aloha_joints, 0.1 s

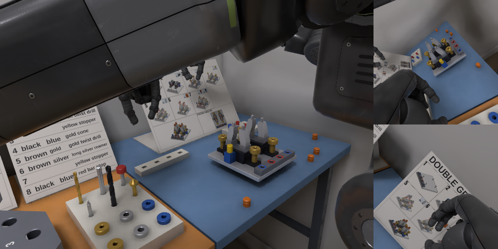R joints 66 3 -42 57 36 -73 8, 654 -14 253, 0 0 -100, 90 43 0, 20, tips 15 29 124, 24 64 126, 6 65 125, -10 41 66, -21 39 59. L joints 32 67 -26 117 98 -76 -38, 361 265 250, 0 0 -100, -26 96 0, 14, tips 15 -26 124, 15 -67 126, 6 -43 74, -10 -40 66, -21 -39 59. Torso joints 397. Base. Camera -147 421 425, 84 -42 -36, -46 -89 -4
[0.551, 1.167, -0.448, 2.035, 1.712, -1.334, -0.672, 0.14, 0.015, -0.026, 0.124, 0.015, -0.067, 0.126, 0.006, -0.043, 0.074, -0.010, -0.040, 0.066, -0.021, -0.039, 0.059, 1.155, 0.051, -0.726, 0.992, 0.627, -1.274, 0.144, 0.21, 0.015, 0.029, 0.124, 0.024, 0.064, 0.126, 0.006, 0.065, 0.125, -0.010, 0.041, 0.066, -0.021, 0.039, 0.059, 0.397, 0.000, 0.000, 0.000]

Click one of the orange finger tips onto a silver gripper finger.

[0.553, 1.166, -0.449, 2.036, 1.711, -1.335, -0.670, 0.14, 0.015, -0.026, 0.124, 0.014, -0.066, 0.126, 0.006, -0.043, 0.074, -0.010, -0.040, 0.066, -0.021, -0.039, 0.059, 1.148, 0.061, -0.725, 1.006, 0.628, -1.278, 0.145, 0.23, 0.015, 0.027, 0.124, 0.024, 0.066, 0.125, 0.006, 0.066, 0.125, -0.010, 0.041, 0.065, -0.021, 0.039, 0.060, 0.397, 0.000, 0.000, 0.000]
